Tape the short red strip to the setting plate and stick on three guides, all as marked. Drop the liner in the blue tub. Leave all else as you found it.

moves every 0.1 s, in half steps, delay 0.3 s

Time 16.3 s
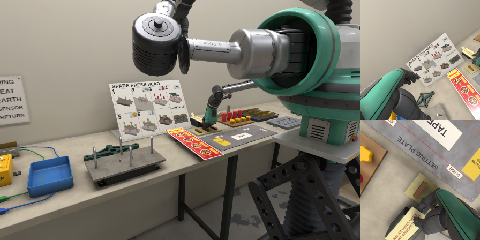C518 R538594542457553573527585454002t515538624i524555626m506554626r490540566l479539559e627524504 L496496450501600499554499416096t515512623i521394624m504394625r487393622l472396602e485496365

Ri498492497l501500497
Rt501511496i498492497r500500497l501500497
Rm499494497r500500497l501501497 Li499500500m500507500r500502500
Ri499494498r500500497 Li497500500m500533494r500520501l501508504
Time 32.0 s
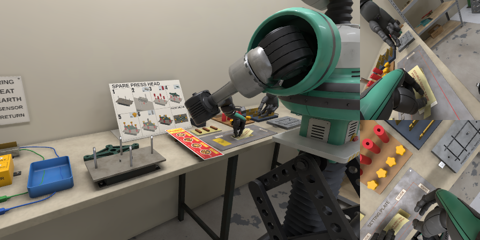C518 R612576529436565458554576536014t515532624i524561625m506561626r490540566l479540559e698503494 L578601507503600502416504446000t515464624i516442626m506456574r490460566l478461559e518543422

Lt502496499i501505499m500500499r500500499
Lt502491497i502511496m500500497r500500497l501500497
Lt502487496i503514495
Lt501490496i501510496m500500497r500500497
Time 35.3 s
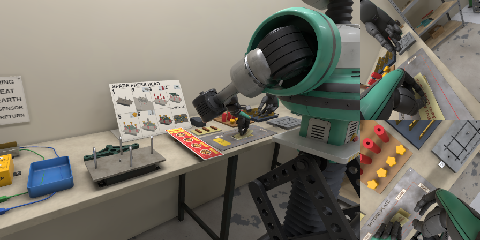C518 R612576529436565458554576536014t515532624i524561625m506561626r490540566l479540559e698503494 L587601513503600503416504446000t516462624i517448624m506456574r490460566l479461560e526543428

Lt499498500i497481504
Li497480504
Li496478504
L510518506t498498500i496477504
L518518510t498499499i496476504
L521516512t499501500i498486502
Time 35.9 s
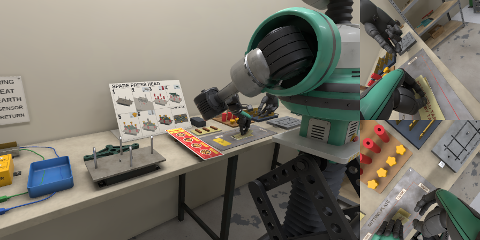C518 R612576529436565458554576536014t515532624i524561625m506561626r490540566l479540559e698503494 L588600513503600502416504445000t516464625i517448624m506456574r490460566l479461560e526541429

L518514510t499505501i498489501
L515514510t500506501i499492501
L517514511i499494501e521494515
L518516513t500506501i499494501e520490517
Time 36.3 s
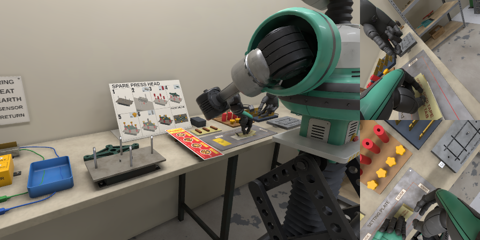C518 R612576529436565458554576536014t515532624i524561625m506561626r490540566l479540559e698503494 L591601515504600503416505446000t515459623i515435627m506456574r490460566l479461560e529541431

L521516512i499494501e517488517
L519518511t500502501e517494514
Lt500500501
Lt500496500i498490502
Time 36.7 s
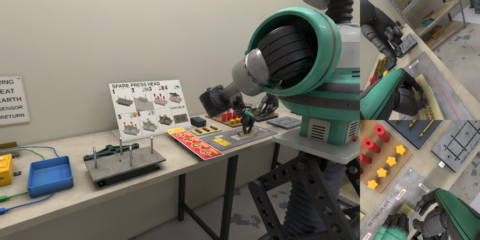C518 R612576529436565458554576536014t515532624i524561625m506561626r490540566l479540559e698503494 L594600517504600503416504445003t515466624i516440626m506456574r490460566l479461560e532539434

Lt500493499
Lt500491499
Lt500494498i498486502
L503518503t500498498i497480501
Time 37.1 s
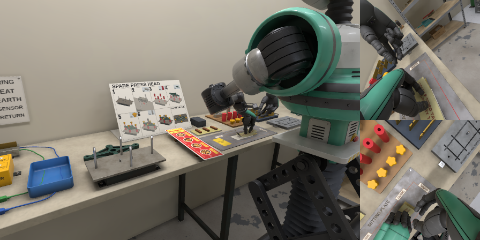C518 R612576529436565458554576536014t515532624i524561625m506561626r490540566l479540559e698503494 L596600518503600502416504445008t515472626i516442625m506456574r490460566l479461560e533538435

L503514503t501499498i498479501e502498501
L503510503t501499498i498478501e497492503
L504508501i498478502e496490505
L504504501t500501499i497478502
L504500501t500502501
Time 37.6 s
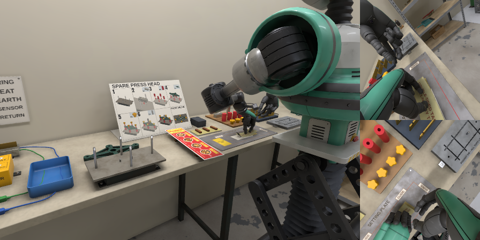C518 R612576529436565458554576536014t515532624i524561625m506561626r490540566l479540559e698503494 L595600518503600502416504445009t515472624i516439624m506456574r490460566l479461560e533537436

L504500501i497480502
L504494501
L504466501i498486502
L500444497501500498500i498490501
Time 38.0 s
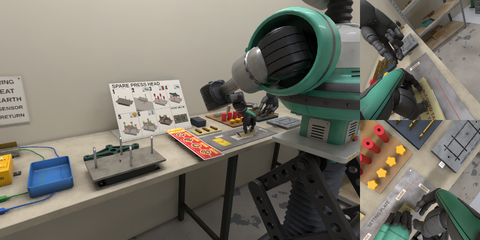C518 R612576529436565458554576536014t515532624i524561625m506561626r490540566l479540559e698503494 L595600518503600502416504445014t515472624i515430625m506456574r490460566l479461560e532536436

L465452479506496487500i500507500
L431480455513492475500i502515499
L402502436518488466500i502515499
L396504431521488463500i501510499
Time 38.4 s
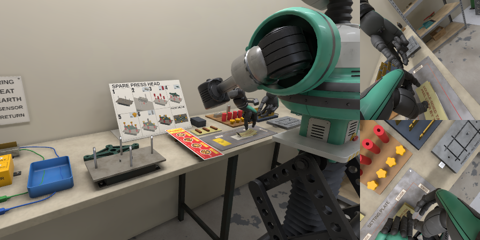C518 R612576530436565458554576536014t515532624i524561625m506561626r490540566l479540559e698503494 L596592518504600503416505446021t515472625i513417626m506456574r490460566l479461560e529534436

L398506435521488463500
L413506442520490467500
L444504464512494479500
Li500501500
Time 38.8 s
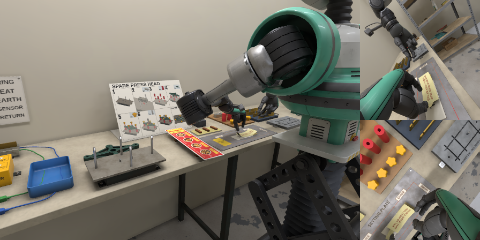C518 R612576529436565458554576536014t515532624i524561625m506561626r490540566l479540559e698503494 L576591505529594519427534441013t515472625i515433625m506456574r490460566l479461560e508544409

L497500500501500498500
hold
hold
L520500514501498496500
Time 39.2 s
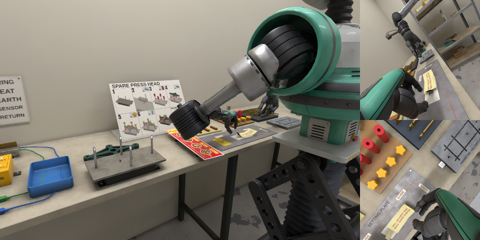C518 R612576529436565458554576536014t515532624i524561625m506561626r490540566l479540559e698503494 L569591501536590525432544442013t515472625i515433625m506456574r490460566l479461560e506547400

L539502528502498491500
L544514529
L532526521
L520530514
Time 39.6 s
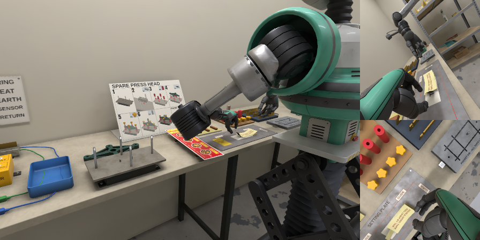C518 R612576529436565458554576536014t515532624i524561625m506561626r490540566l479540559e698503494 L573592504539588526434546441013t515472625i515433625m506456574r490460566l479461560e509548402

L514526509
L507516504
hold
hold
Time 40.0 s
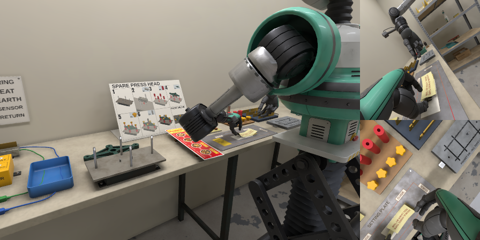C518 R612576529436565458554576536014t515532624i524561625m506561626r490540566l479540559e698503494 L578597507539588526434547441013t515472625i515433625m506456574r490460566l479461560e514551406

hold
Lt500495500i501505500
hold
Lt500495500i500505500
Lt500495500i500505500
Lt500495500i500505500
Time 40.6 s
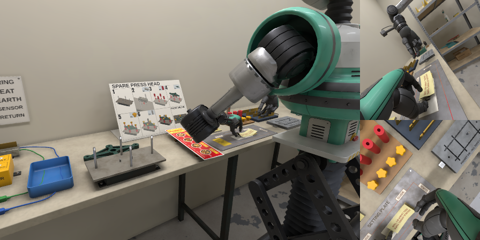C518 R612576529436565458554576536014t515532624i524561625m506561626r490540566l479540559e698503494 L578598507539588527434547441012t515472625i515434626m506456574r490460566l479461560e515552406

Lt500495500i501506500
Lt500495500i501506500
Lt500500499i501506500
Lt499498499
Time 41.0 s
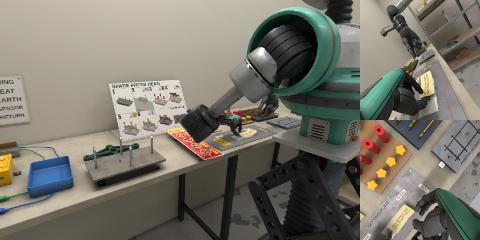C518 R612576529436565458554576536014t515532624i524561625m506561626r490540566l479540559e698503494 L578598507539588527434547441002t515465625i516441626m506456574r490460566l479461560e515552406

Lt500494498i500504498r500499499l500500499
Lt501489497i501507496m500500497r500500497l500500497
Lt501486496i501509496l501500497
Lt501488496m500500497r500500497
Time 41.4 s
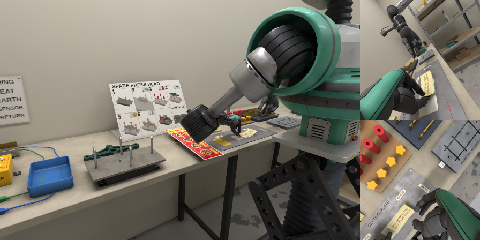C518 R612576529436565458554576536014t515532624i524561625m506561626r490540566l479540559e698503494 L578598507539588526434547441000t515464624i517448626m506456574r490460566l479461560e515552406

Lm500500497r500500497l501499497
Li502509496m500500497r500500497
Lm500500497r500500497
L498500499m500500497r500500497l500500498
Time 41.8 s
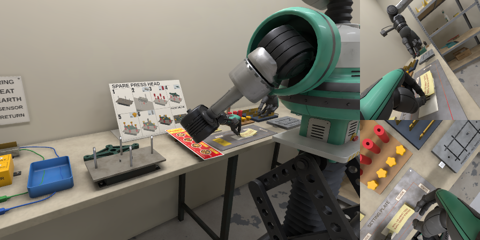C518 R612576529436565458554576536014t515532624i524561625m506561626r490540566l479540559e698503494 L578598507539588527434547441000t515460624i517449625m506456571r490460563l479461557e515552406

L497500497
L495500496m500500497r500499497l500500498
L493500496
Lt501491497m500500497l500499498
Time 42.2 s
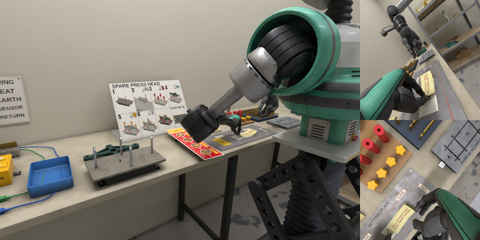C518 R612576529436565458554576536014t515532624i524561625m506561626r490540566l479540559e698503494 L578598507539588527434547441000t515460624i518449624m506456567r491460560l479460554e515552406

hold
Lm500499498r499499499
hold
hold
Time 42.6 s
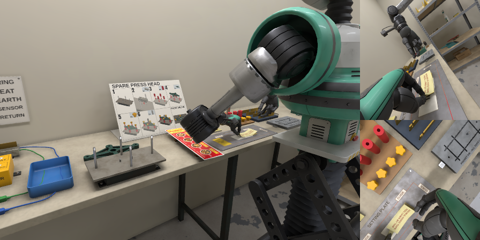C518 R612576530436565458554576536014t515532624i524561625m506561626r490540566l479540559e698503494 L577598507539588526434547441000t515459624i517448625m506456564r491459557l479459552e514552405

L500496500r500498499l500499500
L503494503
L503490503
L503490503
L505486504
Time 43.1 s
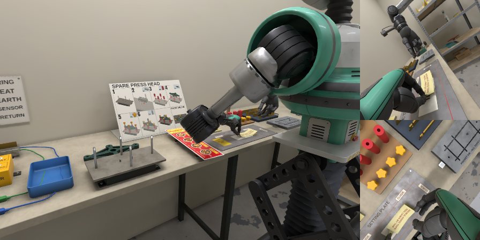C518 R612576529436565458554576536014t515532624i524561625m506561626r490540566l479540559e698503494 L578598507539588527434547441000t515459624i517448625m506455562r490457556l478458551e514552405

L506482502
L507478504
L506480505e492490509
Le494492508
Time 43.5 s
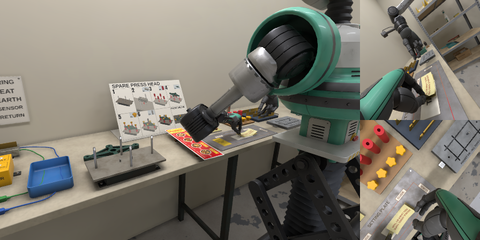C518 R612576530436565458554576536014t515532624i524561625m506561626r490540566l479540559e698503494 L579595508539588526434547441000t515459624i518448625m506455562r490457556l478458551e514551406

L500494500
L498496499501500498500
hold
hold
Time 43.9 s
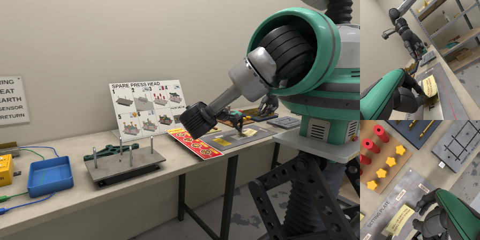C518 R612576529436565458554576536014t515532624i524561625m506561626r490540566l479540559e698503494 L580593509539588526434547441000t515459624i518448625m506455562r490457556l478458551e513550408

hold
L505486504494490500500
L509476508489482501500
L512470510487478500500
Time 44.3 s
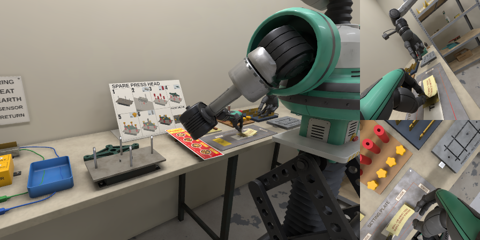C518 R612576529436565458554576536014t515532624i524561625m506561626r490540566l479540559e698503494 L580593509540588527434548442000t515459624i518448625m506455562r490457556l478458551e513550407

L512472510488478498500
L514470512493486499500
L516476508495494503500
L518478510
